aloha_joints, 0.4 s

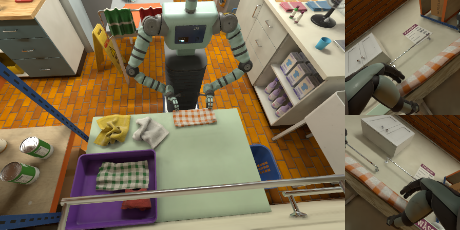R joints 33 38 -80 97 -55 -90 153, 468 -102 823, 91 21 -35, 36 0 93, 54, tips 13 7 105, 18 74 105, 4 73 105. L joints 39 40 -88 97 -47 -99 158, 468 110 822, 92 -20 -34, -35 1 -94, 58, tips 13 -4 105, 18 -75 106, 4 -75 105. Torso joints 242. Base. Camera 1021 -183 1716, -50 5 -86, 7 100 1
[0.683, 0.698, -1.532, 1.691, -0.824, -1.723, 2.754, 0.71, 0.013, -0.004, 0.105, 0.018, -0.075, 0.106, 0.004, -0.075, 0.105, 0.579, 0.670, -1.389, 1.690, -0.965, -1.574, 2.662, 0.67, 0.013, 0.007, 0.105, 0.018, 0.074, 0.105, 0.004, 0.073, 0.105, 0.242, 0.000, 0.000, 0.000]

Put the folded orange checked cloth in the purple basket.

[0.672, 0.635, -1.509, 1.535, -0.941, -1.787, 2.861, 0.65, 0.013, -0.008, 0.104, 0.018, -0.072, 0.106, 0.004, -0.072, 0.105, 0.582, 0.611, -1.374, 1.540, -1.093, -1.643, 2.787, 0.67, 0.013, 0.007, 0.105, 0.018, 0.073, 0.105, 0.003, 0.073, 0.105, 0.242, 0.000, 0.000, 0.000]
